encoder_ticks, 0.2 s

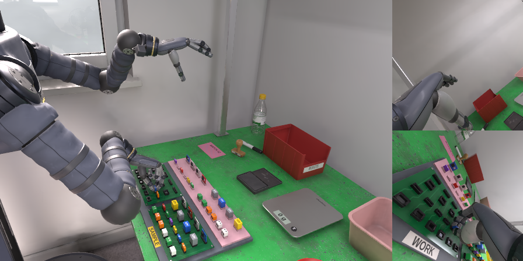R joints 34 17 -83 106 -11 -111 69, 407 -77 787, 5 -45 -89, 99 -6 8, 0, tips 13 41 124, 24 54 124, 7 55 126, -10 43 56, -22 42 51. L joints 60 13 -50 117 4 -83 47, 585 -26 1192, 64 -19 -74, -71 20 -67, 96, tips 15 12 123, 21 -106 124, 4 -106 125, -13 -107 122, -28 -104 102. Torso joints 724. Base. Camera 164 -823 1421, 42 78 -46, 89 -46 3
2431,2244,1104,3258,1926,782,2835,0,13,41,124,24,54,124,7,55,126,-10,43,56,-22,42,51,2728,2198,1482,3376,2092,1108,2583,96,15,12,123,21,-106,124,4,-106,125,-13,-107,122,-28,-104,102,724,0,0,2048

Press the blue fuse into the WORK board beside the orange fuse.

2428,2247,1104,3253,1937,788,2831,0,15,54,119,23,48,122,6,48,123,-10,44,56,-21,42,51,2731,2197,1483,3371,2094,1109,2582,96,15,12,123,21,-106,124,4,-106,125,-13,-107,122,-28,-104,102,723,0,0,2048
